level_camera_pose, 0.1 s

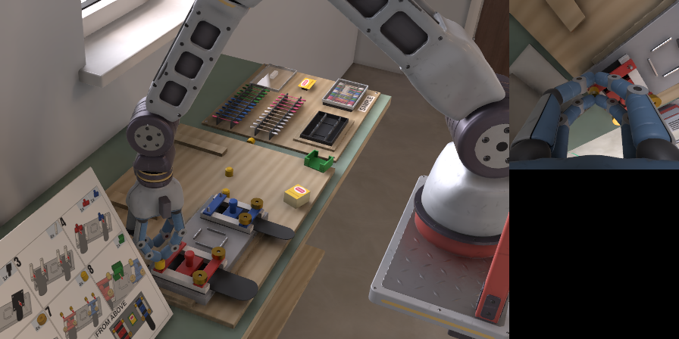R -124 816 945, 0 100 0, 88 0 48, 0, tips 19 -5 146, 18 8 146, -18 8 145, -18 -6 145. Camera 899, 4 56 83, 100 -6 0
R469704486500600500588500548000t500500500i500500500m500500500r500500500

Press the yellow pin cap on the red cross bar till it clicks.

R469707486500600500588500548000t500502498i500496498m500495499r500503499
